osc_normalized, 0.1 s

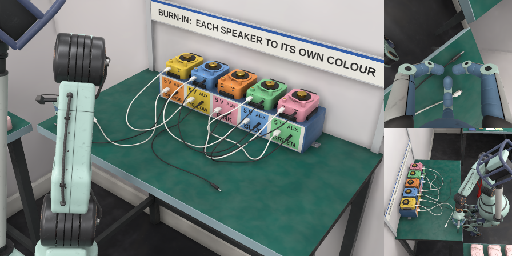R 281 362 30, 1 44 -90, 88 41 22, 19, tips 0 -17 133, 15 9 133, -15 9 133. Base. Camera -481 -704 828, 67 50 -54, 60 -80 1

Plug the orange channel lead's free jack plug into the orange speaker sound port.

[0.000, 0.000, 0.000, 0.000, 0.000, 0.000, 0.74, 0.000, 0.000, 0.000, 0.000, 0.000, 0.000, 0.000, 0.000, 0.000, 0.000, 0.000, 0.000]
